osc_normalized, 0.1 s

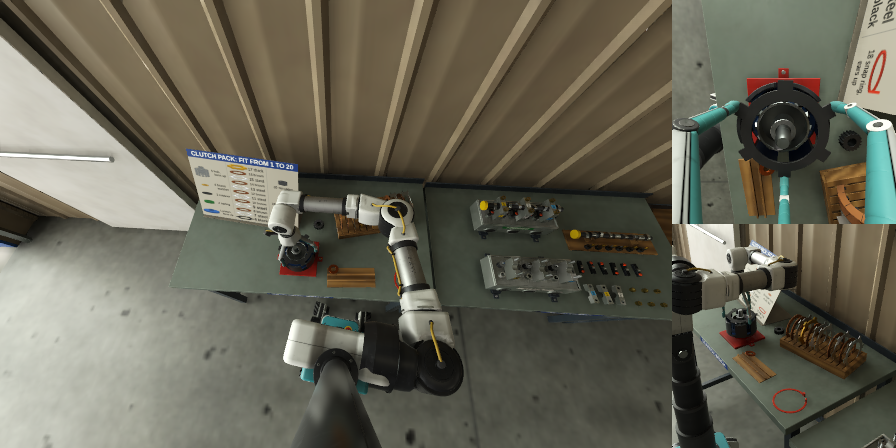R 342 248 123, 0 0 -100, 93 -38 0, 152, tips 0 -80 200, 70 42 200, -73 43 200. Base. Camera 39 11 1117, 42 8 -91, 20 -98 0

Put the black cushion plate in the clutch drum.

[-0.006, -0.003, -0.013, 0.000, 0.000, 0.000, -0.56, 0.000, 0.000, 0.000, 0.000, 0.000, 0.000, 0.000, 0.000, 0.000, 0.000, 0.000, 0.000]
